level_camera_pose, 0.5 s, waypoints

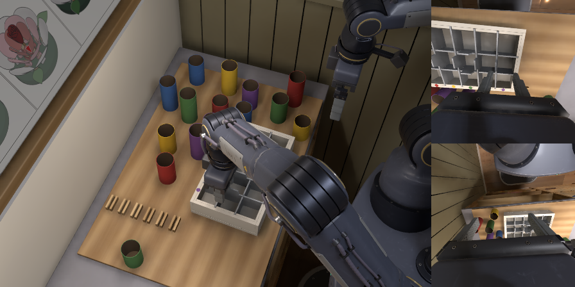R 257 922 776, -1 100 0, -35 0 -94, 110. L 5 1084 642, 0 100 0, -39 0 -92, 43. Base. Camera 1183, -1 82 58, 100 1 0
R564730444499600500465500406110 L501771411500600500461500408043 B500500500

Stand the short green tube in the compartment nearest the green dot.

L458772383500600500457500410053
